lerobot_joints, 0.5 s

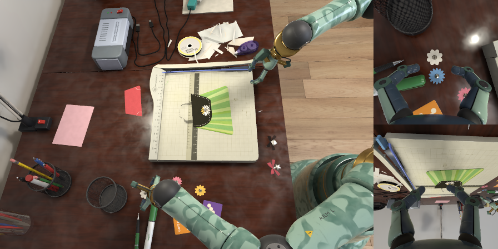R joints 98 17 -84 98 73 -68 -57, 453 95 113, 33 41 -85, -78 63 0, 30, tips 0 -20 96, 0 21 97. L joints -42 96 35 78 85 -44 112, 430 538 35, 48 22 -85, 41 -91 0, 40, tips 0 26 85, 0 -25 85. Torso joints 235. Camera 191 500 783, 38 -22 -90, -67 -73 -10
{"right_j1.pos": 98.1, "right_j2.pos": 16.8, "right_j3.pos": -84.0, "right_j4.pos": 98.2, "right_j5.pos": 72.9, "right_j6.pos": -68.1, "right_j7.pos": -57.1, "right_grip.pos": 36, "right_thumb_x.pos": 0.0, "right_thumb_y.pos": -20.5, "right_thumb_z.pos": 96.0, "right_index_x.pos": 0.0, "right_index_y.pos": 20.5, "right_index_z.pos": 96.6, "left_j1.pos": -42.3, "left_j2.pos": 95.9, "left_j3.pos": 35.0, "left_j4.pos": 78.3, "left_j5.pos": 85.1, "left_j6.pos": -43.7, "left_j7.pos": 112.1, "left_grip.pos": 48, "left_thumb_x.pos": 0.0, "left_thumb_y.pos": 25.6, "left_thumb_z.pos": 84.6, "left_index_x.pos": 0.0, "left_index_y.pos": -25.4, "left_index_z.pos": 85.0, "t1.pos": 235.2}

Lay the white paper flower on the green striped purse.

{"right_j1.pos": 98.1, "right_j2.pos": 16.8, "right_j3.pos": -84.0, "right_j4.pos": 98.2, "right_j5.pos": 72.8, "right_j6.pos": -68.1, "right_j7.pos": -57.1, "right_grip.pos": 36, "right_thumb_x.pos": 0.0, "right_thumb_y.pos": -20.5, "right_thumb_z.pos": 96.6, "right_index_x.pos": 0.0, "right_index_y.pos": 20.2, "right_index_z.pos": 96.5, "left_j1.pos": -53.4, "left_j2.pos": 103.8, "left_j3.pos": 33.5, "left_j4.pos": 69.8, "left_j5.pos": 97.1, "left_j6.pos": -33.4, "left_j7.pos": 107.9, "left_grip.pos": 48, "left_thumb_x.pos": 0.0, "left_thumb_y.pos": 26.1, "left_thumb_z.pos": 85.3, "left_index_x.pos": 0.0, "left_index_y.pos": -25.1, "left_index_z.pos": 84.6, "t1.pos": 235.2}
